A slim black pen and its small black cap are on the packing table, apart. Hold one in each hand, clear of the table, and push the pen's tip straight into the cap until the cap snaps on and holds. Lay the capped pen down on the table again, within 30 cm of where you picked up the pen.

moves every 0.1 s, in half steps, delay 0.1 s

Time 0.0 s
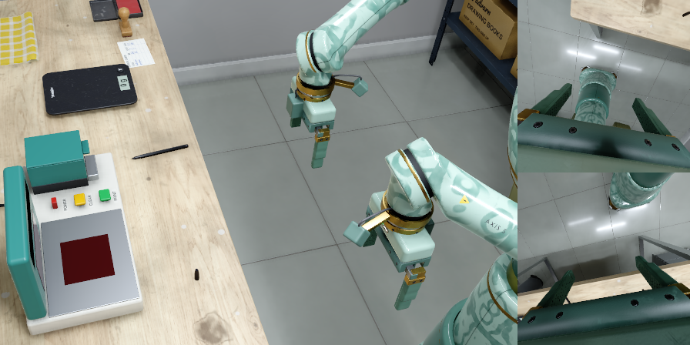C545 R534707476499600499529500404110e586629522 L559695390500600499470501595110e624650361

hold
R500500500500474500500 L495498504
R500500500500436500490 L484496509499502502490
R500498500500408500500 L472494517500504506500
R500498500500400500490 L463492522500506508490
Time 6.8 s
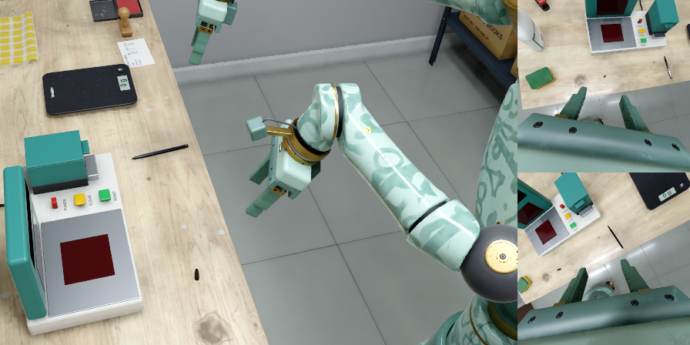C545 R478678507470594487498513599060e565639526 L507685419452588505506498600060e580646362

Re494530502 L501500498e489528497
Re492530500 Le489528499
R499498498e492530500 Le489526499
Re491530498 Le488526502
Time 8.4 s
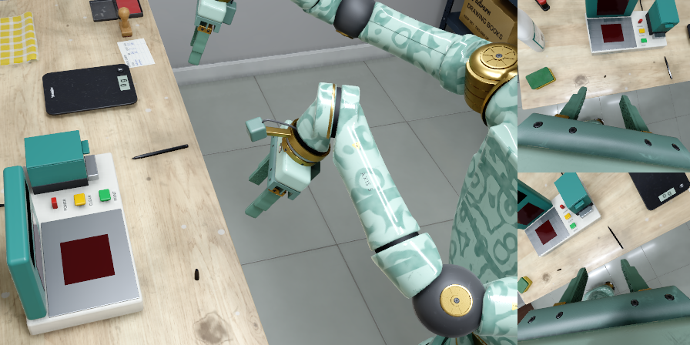C545 R478678507470594487498513599060e557662525 L507685419452588505506497600060e570667362

Re493516496 L502502499e494512500
R499500498e493514498 Le494510502
Re493512498 Le494510502
hold
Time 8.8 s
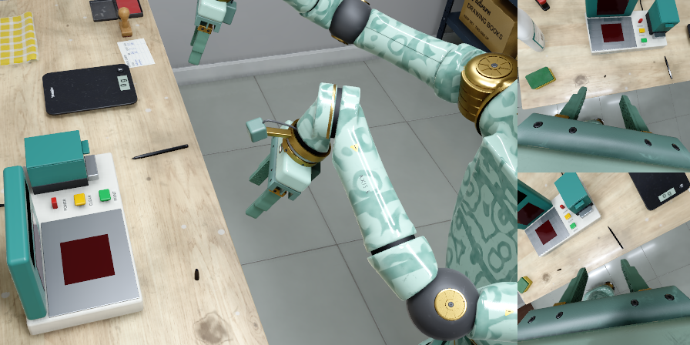C545 R478678507470594487498513599060e555665524 L507685419452588505506497600060e569669362

R502500499e496510499 Le496506501
R502500499e495510497
hold
L499500498
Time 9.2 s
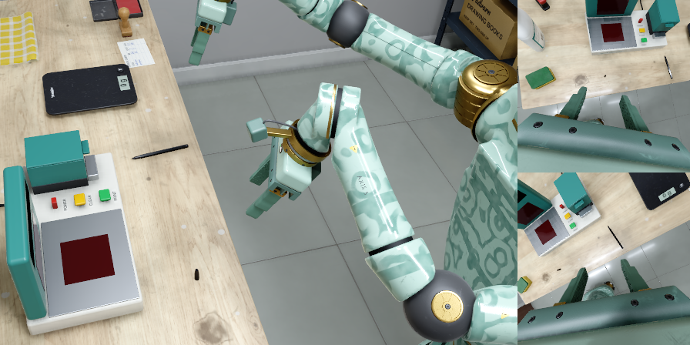C545 R478678507470594488498512599060e554667524 L507685419452588505506497600060e568670362

hold
hold
hold
hold
R502504499e500506500 L500504500e498504499
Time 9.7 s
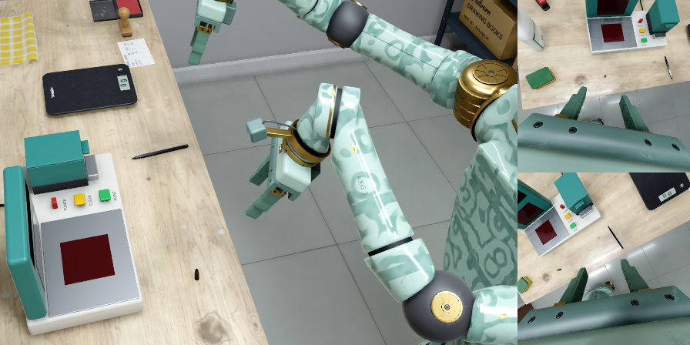C545 R478678507470595488498512599060e554667524 L507685419452588505506497600060e568670362

R502512499e499514502 L500512500e494508495
R499524498e499526502 L500526500e491516490
R498536499e497536503 L499536498e488524487
R498548501e498546507 L499546498e487534485
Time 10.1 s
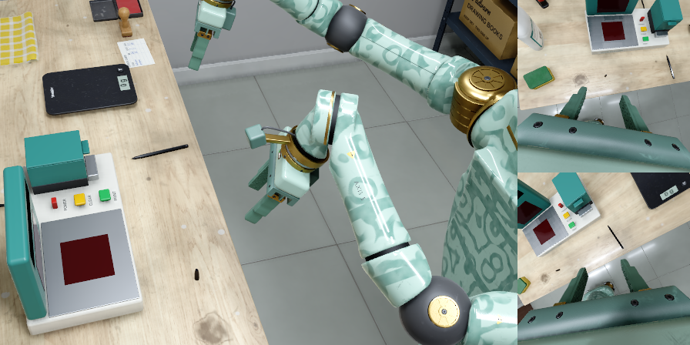C545 R478682507470595488498512599060e554670524 L507689419452588505506497600060e567672361

R500556500e500552508 L500556500e485540486
R500554500e500550508 L500556500e485538486
R500544500e498542507 L500544500e486532489
R502540499e497540505 L502540499e486530489
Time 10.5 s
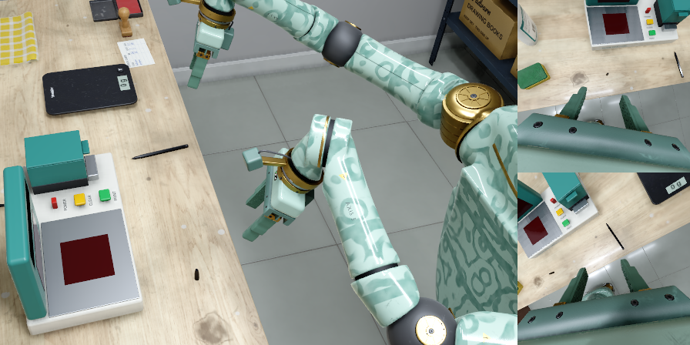C545 R477694507470595488498512599060e554680525 L506701418452588505506498600060e564680357

R502538499e497538505 L502536499e487528491
R500534500e495536504 L502534499499500498500e487528491
R500536500e495538504 L500536500e485528492
R502540499e495542506 L502542499e484530488
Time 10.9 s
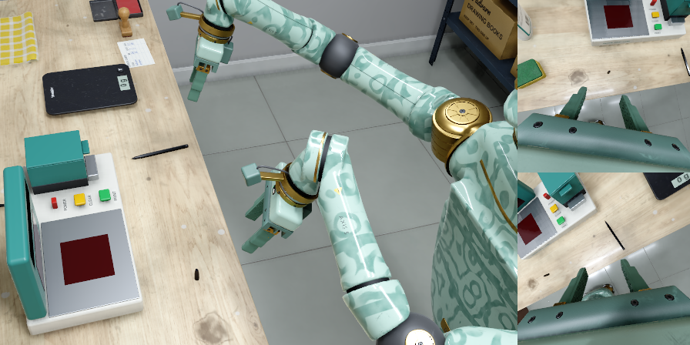C545 R477701507470594488498512599060e553688527 L507708418453588505505497600060e562686355

R502546499e498546507 L502546499e483532486
R502544499e497544505 L502544499e483528486
R502544499e497542505 L502544499e483526486
R502542501e497542505 L502542499e483524486
